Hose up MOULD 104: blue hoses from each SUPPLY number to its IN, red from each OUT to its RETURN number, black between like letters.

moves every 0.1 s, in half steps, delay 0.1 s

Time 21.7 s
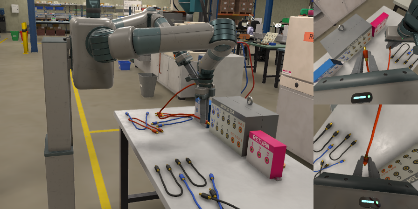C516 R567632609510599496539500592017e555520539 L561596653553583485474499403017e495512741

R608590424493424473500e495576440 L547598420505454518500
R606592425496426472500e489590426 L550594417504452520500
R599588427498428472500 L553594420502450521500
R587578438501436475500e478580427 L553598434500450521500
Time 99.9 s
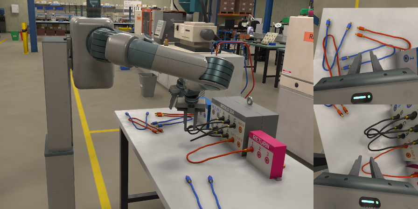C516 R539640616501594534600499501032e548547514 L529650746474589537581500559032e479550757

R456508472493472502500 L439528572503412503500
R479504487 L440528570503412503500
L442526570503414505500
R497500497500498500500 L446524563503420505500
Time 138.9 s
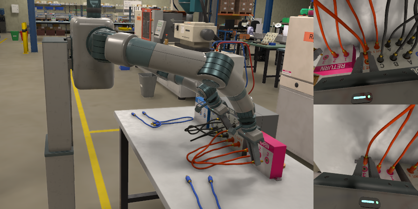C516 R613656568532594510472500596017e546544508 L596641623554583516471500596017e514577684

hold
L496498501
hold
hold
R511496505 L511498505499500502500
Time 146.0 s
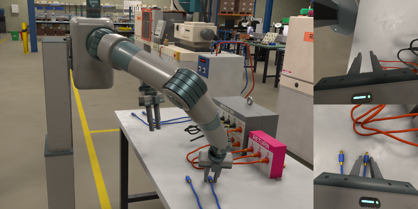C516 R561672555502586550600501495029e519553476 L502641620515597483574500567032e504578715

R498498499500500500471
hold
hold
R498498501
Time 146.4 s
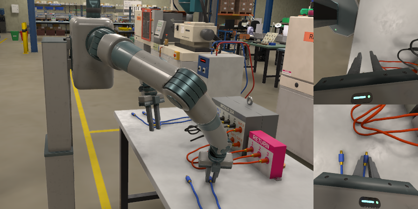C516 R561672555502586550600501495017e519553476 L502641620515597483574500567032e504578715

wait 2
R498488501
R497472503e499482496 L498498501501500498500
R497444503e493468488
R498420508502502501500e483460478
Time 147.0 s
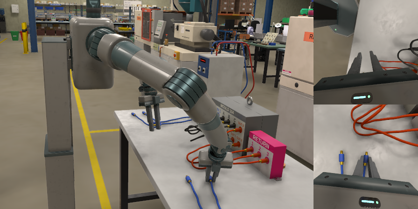C516 R561669555502586550600501495017e518550475 L502641620515597483574500567032e504578714

R497390516504506499500e475452472
R498370522506508500500
R498354529511512499500
R499348533513516500500
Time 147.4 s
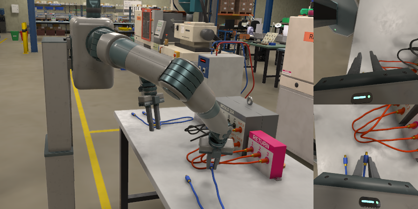C516 R561651557504585552600500491017e512542469 L502641620515597484574500567032e504578714

R498348535515520498500
R497346537516520496500
R497348539518520497500
R498348541518520497500
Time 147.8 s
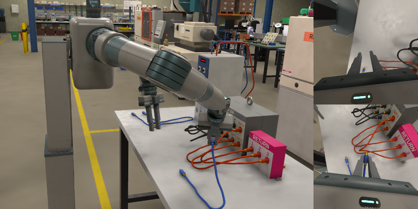C516 R561625563512580558598500480017e502537462 L502641620515597484574500567032e504578714

R500352548518522497500
R500356556516522494500
R501366573516522494500e507476504
R502376586517522492500e526474516
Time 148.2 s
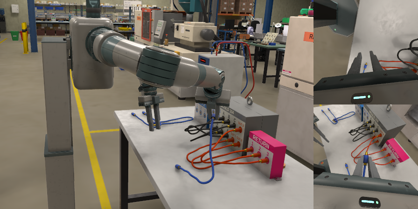C516 R562599571522574564594500467017e499534460 L502641620515597484574500567032e504578714

R502392599516520494500e550470527
R502412605514518494500 L498502499
R502434599512514495500 L503508484
R502452586509512497500 L509520463499500498500
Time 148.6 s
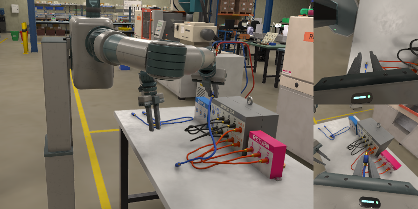C516 R563581590533567567590500455017e509529466 L502641619515597484574500567032e505578714

R499470560 L519540430497500497500
R499482537 L523554409495500496500
R497490518502502499500 L524552411495500496500
L518540430495500494500
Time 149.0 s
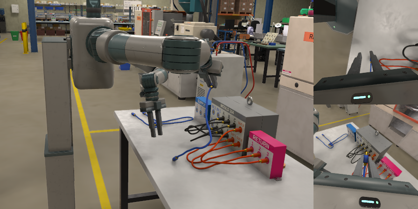C516 R564577598536565567588501453017e516527471 L505648608516597482574500567032e506585702

L510522459
R496498505
hold
hold
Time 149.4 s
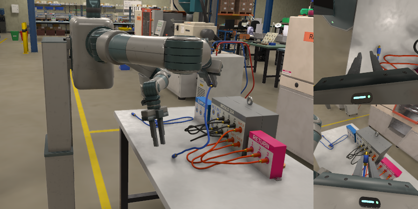C516 R563577598536564568588500452017e516527472 L507653600518596481574499567032e506588698

hold
hold
hold
L513504506500508500500e507484512
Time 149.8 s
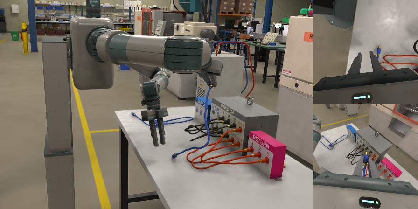C516 R564577598536564568588500452017e516527471 L507653601518596480574499567032e505588698

L531512513498518499500e507474525
L556522523498532499500
L571530527498540501500
L577534527498544499500
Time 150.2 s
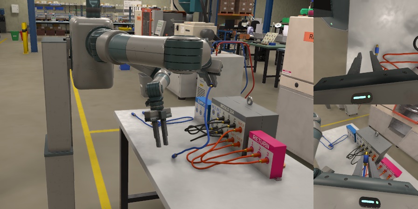C516 R564577598536564568588500452017e516527471 L514655603516596478582500557032e507582703

L571538521496540499500
L550544508496528499500
L528550498498514499500
L511546493
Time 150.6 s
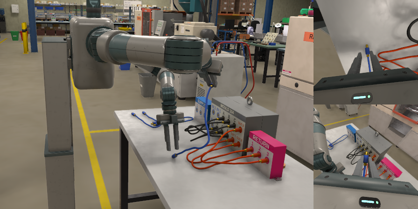C516 R564577598536564568588500452017e516527471 L525663606510596474592501538032e507580705

L502536492
L500522494
L499510498501500498468
hold
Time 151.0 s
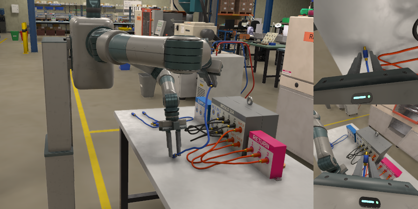C516 R564577598536564568588500452017e516527471 L526669604510596474593501538032e506583703

hold
hold
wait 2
R496502507 L496490505
R496506513498502499500 L497480512
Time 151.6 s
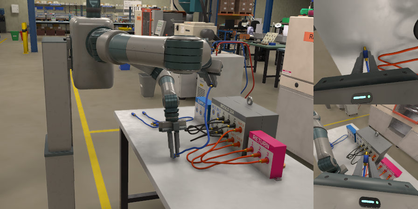C516 R564577598536564568588500452017e516527472 L526669604511596474593500537017e506583703

R494510519498504499500 L498466527500504500500e510466524
R494510521498504501500 L502456544502512501500e510452538
R495512524495504503500 L507444569502522501500e508434559
R494516527493506502500 L510438593503530503500
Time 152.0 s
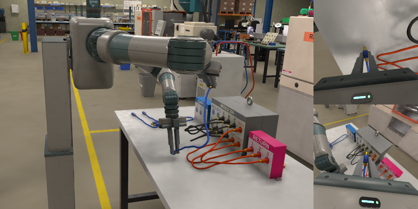C516 R563579601537565566587500451017e520527475 L527662611509596474595499532017e507576710

R494522536491508503500e551492546 L518436616503540503500
R493530544489510507500e561492562 L523440634506548502500
R491544566486514511500e586496596 L528444646506554502500
R488562588484520512500e608508630 L529448650508556500500
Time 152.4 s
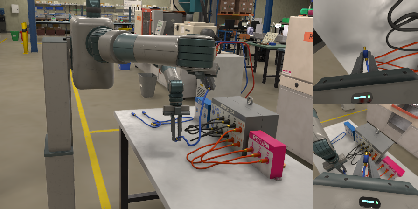C516 R563585609538570560584501446017e530527485 L531652632502597476600500506017e505561726

R487572607485524508500e616528659 L532454653511558499500
R489578616490526505500e605546673 L531464655513558498500
R488576617493526504500e590556677 L529480657518558497500e478462537
R485570621495528503500e572558680 L529490657521558494500e469458547
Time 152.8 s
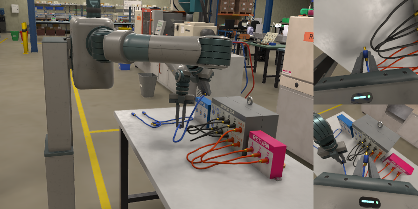C516 R562597625542576549576500435017e549533513 L536646656496598481597500476017e499549738

R484562625497528503500e557552688 L526504658524558488500
R483554628497528503500 L526512660525558485500
R484538633496526505500 L528520660528558483500
R484526637496526505500e510532686 L528522660527558481500
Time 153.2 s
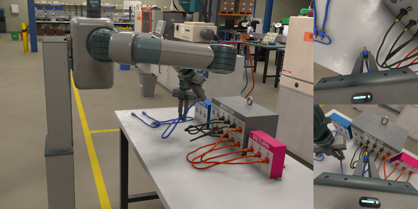C516 R560608647547578540565500424017e557541546 L541647683499600496583499444017e493544747

R486516640496526505500e496522684 L528524660525558478500
R486512638496528505500e485516677 L526522660524556476500
R489524630496528507500e472526665 L525522655521556473500
R495542617495530509500e465534646 L523522647518552474500
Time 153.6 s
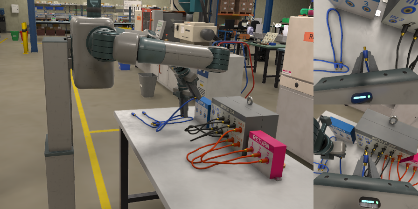C516 R558612674550582528549500413017e555545577 L547653714515598510556500417016e482542756

R505564597495528509500 L523518628514546475500
R513586575497526510500 L519514606510540480500
R523608550497522510500 L513510577507530483500e457504525
R530620532500518508500 L510504551505520489500
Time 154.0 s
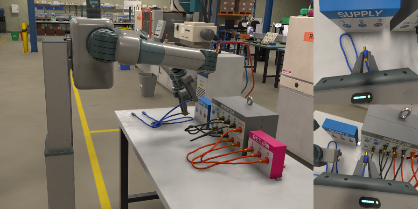C516 R559623688549585518536499407017e548554596 L550656733529595510535500406016e470543764

R537626517501512504500 L505502526
R541628510 L501500511503504497500
R546618507
R546606507500500500500
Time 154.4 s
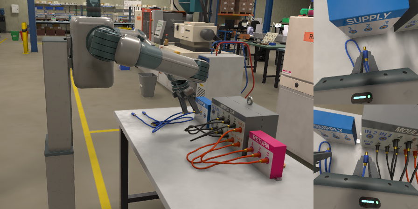C516 R566648693548587514529500404017e542566602 L551657738533594510529500404016e469543765

R544582507
R540560506
R533536501
R523518500
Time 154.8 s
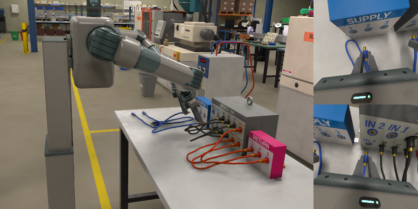C516 R573660695548587514528500404017e537573605 L551657738533594510529500404016e468543765

hold
hold
R501498496
hold
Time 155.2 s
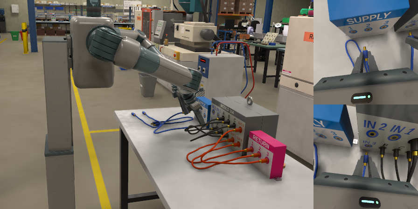C516 R574661695548587514529500404017e537573605 L551656738533594510529500404016e469543765

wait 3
R500496494 L500496494
hold
R500496494
R499498496
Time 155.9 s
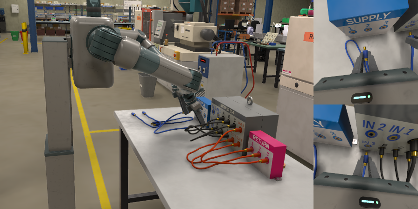C516 R575661695548587514529500404017e537573605 L552656738533594510529500404016e469543765

hold
hold
R512496501501500498500
R527496506
R531496507502500499500
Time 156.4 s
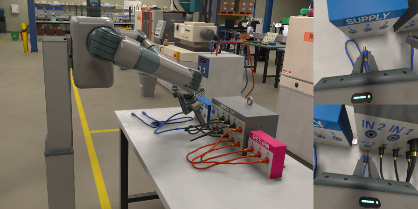C516 R576661695548587514529500404017e537573606 L552656738533594510529500404016e469543765

R525496505
R520496504
R516496503
R512496501 L497496495500502500500
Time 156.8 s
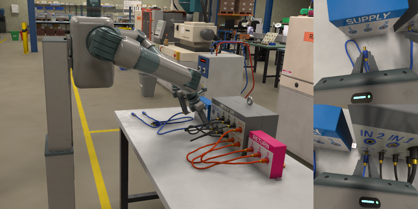C516 R581661697548586515529500404017e536573607 L552656738533594510529500404016e469543765

R504496499
hold
hold
R514498502
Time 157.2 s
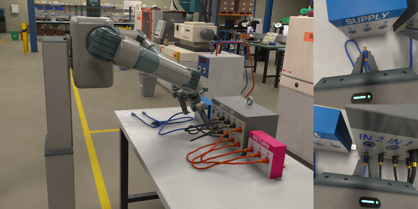C516 R582661697548586515528500404017e536573607 L551656738533594510529500404016e469543765

R527498506
R541498510
R546498514
R549498512
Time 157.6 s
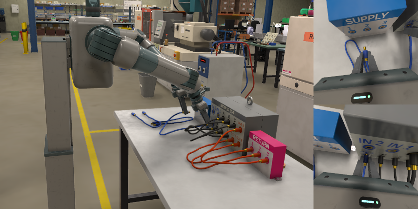C516 R584661697546588514528500404017e534573611 L551656737534594510529500404016e469543765

hold
R526498505
R510498501
R501498498 L504502501
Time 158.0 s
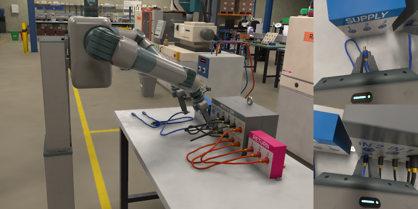C516 R584661697547587514528500404017e533573611 L551656738533594510529500404016e469543764

R493498496
R493498496
L495494496500500500500
hold
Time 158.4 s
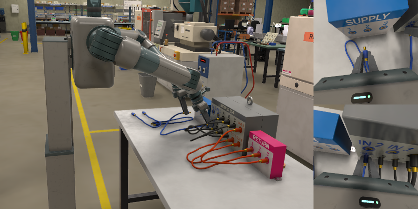C516 R584661697548587515529500404017e535573609 L552657738533594510529500404016e469543765

hold
hold
hold
R497498497500500500515
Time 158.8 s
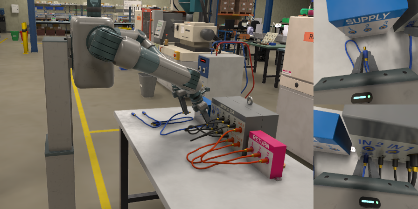C516 R584661697548586515529500404017e535573608 L552656738533594510529500404016e469543765

R499496498
R501488498
R499476496
R492456493
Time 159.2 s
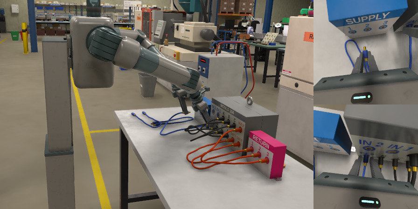C516 R584660698548586515529500404032e535572608 L551656738533594510529500404016e469543765

R485436487
R477416472e542452462
R471404456e551442448 L499496496
R469402435 L506496481
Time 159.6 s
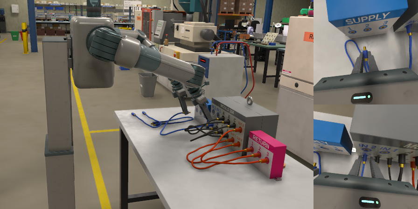C516 R581647694549586515529501404032e542565602 L552656738533594510529500404016e469543765

R471406416 L518496461
R471426402 L536496434
R472450398 L552496415e575510449
R476474412 L561494420e579506444
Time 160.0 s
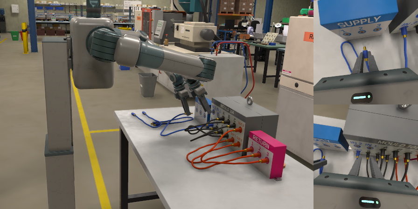C516 R576634679549586515529501404032e551557586 L557656729533594510529500404016e476544760

R482490434 L560496438
R489498461 L543498467
L527500487
R495498494
